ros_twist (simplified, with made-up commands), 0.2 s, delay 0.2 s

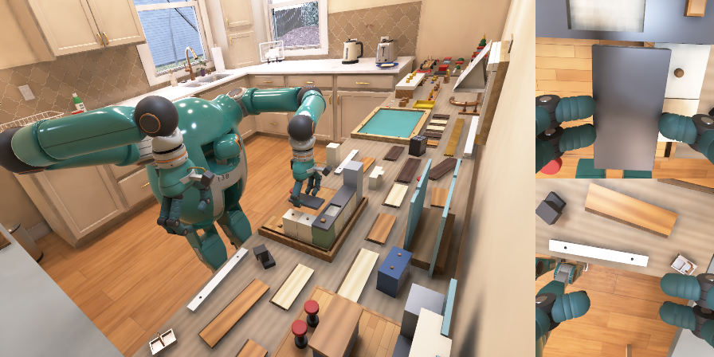R 399 -362 277, 0 1 -100, 26 -97 -1, 48, tips 0 -33 131, 12 32 131, -12 32 131. L 476 -18 132, 0 0 -100, -1 -100 0, 43, tips 0 32 130, 12 -28 131, -12 -28 131. Base. Camera 841 -621 639, -55 66 -51, 81 58 -13

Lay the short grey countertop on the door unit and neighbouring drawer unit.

right_twist: {linear: {x: 0.000, y: 0.000, z: 0.000}, angular: {x: 0.00, y: 0.00, z: 0.00}}
right_gripper: {position: 0.049}
right_thumb: {thumb_x: 0.000, thumb_y: 0.000, thumb_z: 0.000}
right_index: {index_x: 0.000, index_y: 0.000, index_z: 0.000}
right_middle: {middle_x: 0.000, middle_y: 0.000, middle_z: 0.000}
left_twist: {linear: {x: -0.003, y: -0.093, z: -0.012}, angular: {x: 0.00, y: 0.00, z: 0.05}}
left_gripper: {position: 0.028}
left_thumb: {thumb_x: 0.000, thumb_y: 0.000, thumb_z: 0.000}
left_index: {index_x: 0.000, index_y: 0.000, index_z: 0.000}
left_middle: {middle_x: 0.000, middle_y: 0.000, middle_z: 0.000}
cmd_vel: {linear: {x: 0.000, y: 0.000}, angular: {z: 0.00}}
